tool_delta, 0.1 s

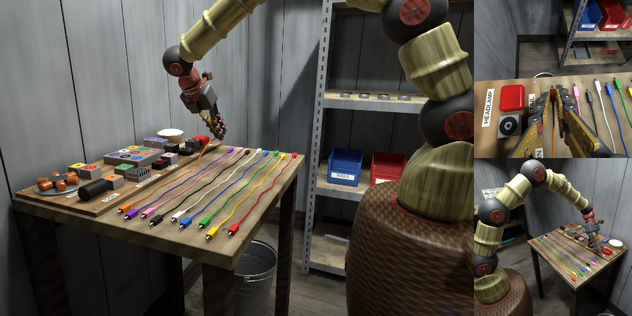R -61 242 1015, 35 81 47, 88 -12 -45, 11. Base. Camera 310, 0 31 95, 100 0 0

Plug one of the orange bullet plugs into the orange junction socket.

R504495463502483510489 B500500500
